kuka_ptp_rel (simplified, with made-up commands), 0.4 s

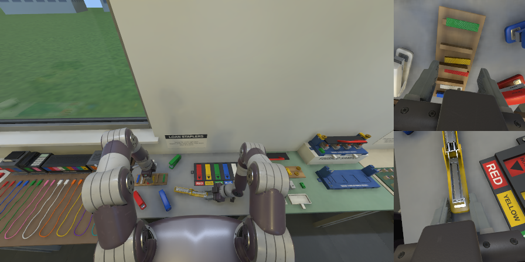R joints 10 58 47 90 -76 -48 -21, 330 -72 19, 13 72 -69, 99 -17 1, 33. L joints 14 43 36 83 1 18 -104, 436 282 75, 0 -1 -100, -100 -2 0, 68. Torso joints 792. Base. Camera 25 -1 890, 71 -2 -70, -3 -100 0

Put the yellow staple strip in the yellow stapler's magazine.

R: PTP_REL {A1 -0.03, A2 -0.04, A3 0.04, A4 0.03, A5 0.06, A6 -0.01, A7 -0.05}
R: GRIP(0.0)
L: PTP_REL {A1 0.17, A2 2.61, A3 0.13, A4 -1.89, A5 0.06, A6 -0.85, A7 -0.22}
